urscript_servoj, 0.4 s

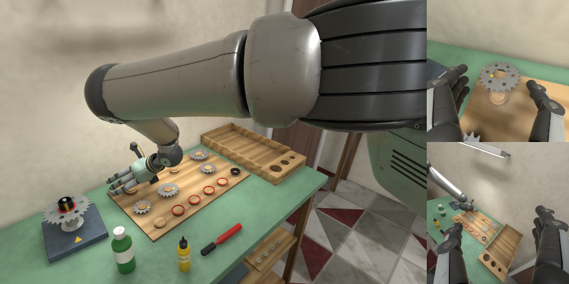R joints 40 52 -4 133 -66 1 164, 512 -112 537, 51 81 -28, 85 -43 31, 126, tips 0 -75 145, 23 74 147, 0 74 147, -23 74 147. L joints 73 47 -116 76 -41 -52 -114, 631 516 58, 47 61 -64, 69 -71 -17, 107, tips 0 63 146, 23 -61 147, 0 -61 147, -23 -61 147. Torso joints 859. Base. Camera -116 427 603, 84 -24 -49, -27 -96 2
servoj([0.7004, 0.9008, -0.0682, 2.3275, -1.1510, 0.0258, 2.8695]) # right
rq_move(0) # right
set_thumb([0.000, -0.075, 0.145]) # right
set_index([0.023, 0.074, 0.147]) # right
set_middle([0.000, 0.074, 0.147]) # right
set_ring([-0.023, 0.074, 0.147]) # right
servoj([1.2769, 0.8234, -2.0232, 1.3210, -0.7204, -0.9058, -1.9962]) # left
rq_move(39) # left
set_thumb([0.000, 0.063, 0.146]) # left
set_index([0.023, -0.061, 0.147]) # left
set_middle([0.000, -0.061, 0.147]) # left
set_ring([-0.023, -0.061, 0.147]) # left
set_torso([0.859])
set_base([0.000, 0.000, 0.0000])

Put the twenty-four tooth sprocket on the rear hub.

servoj([1.3004, 0.7685, -1.9416, 1.0494, -0.8382, -0.5134, -2.1451]) # left
set_index([0.023, -0.062, 0.147]) # left
set_middle([0.000, -0.062, 0.147]) # left
set_ring([-0.023, -0.062, 0.147]) # left
set_base([0.000, 0.000, 0.0001])
